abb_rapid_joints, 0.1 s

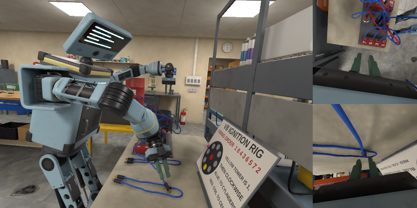R joints 103 22 -126 93 56 -87 -38, 525 -253 48, 36 -60 -71, 86 51 1, 21. L joints 140 52 -123 71 -54 91 100, 517 401 351, -1 -26 -96, -100 7 -1, 21. Torso joints 493. Base. Camera 512 -855 455, -7 98 -16, 100 8 5
T_ROB_R: MoveAbsJ [103.5,22.0,-126.1,93.0,55.5,-87.0,-37.5], vmax, fine, tool0;
T_ROB_R: g_MoveTo 21.3;
T_ROB_L: MoveAbsJ [140.2,52.0,-123.2,71.0,-53.7,91.3,100.2], vmax, fine, tool0;
T_ROB_L: g_MoveTo 21.3;
Set_torso [493.1];
Set_base [0.0,0.0,0.0];

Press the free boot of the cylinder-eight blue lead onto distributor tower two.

T_ROB_R: MoveAbsJ [103.3,22.0,-126.2,92.9,55.4,-86.8,-37.5], vmax, fine, tool0;
T_ROB_L: MoveAbsJ [140.2,52.0,-123.2,70.9,-53.7,91.3,100.2], vmax, fine, tool0;
Set_base [0.0,0.2,0.0];
